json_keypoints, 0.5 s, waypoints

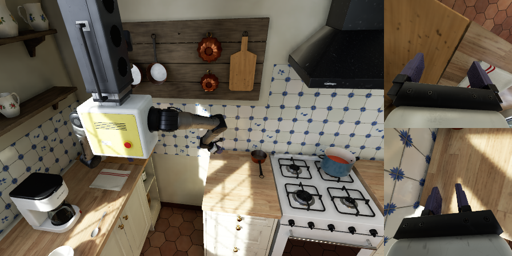R 521 -467 126, 39 -64 -66, -91 -38 -18, 32. L 420 244 79, 6 -12 -99, -97 -24 -3, 94. Base. Camera -822 -523 1178, 83 17 -53, 17 -98 -5
{"right": {"points": [473.6, -390.3, 204.5, 544.4, -457.7, 130.2, 497.4, -477.2, 121.1]}, "left": {"points": [411.8, 259.1, 198.2, 364.2, 230.9, 77.4, 474.9, 257.9, 81.3]}, "base": [0.0, 0.0, 0.000]}

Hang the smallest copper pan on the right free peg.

{"right": {"points": [473.6, -391.5, 204.9, 544.4, -458.9, 130.7, 497.4, -478.4, 121.5]}, "left": {"points": [411.7, 257.9, 197.9, 364.1, 229.7, 77.1, 474.8, 256.7, 81.0]}, "base": [0.0, -122.6, 0.000]}
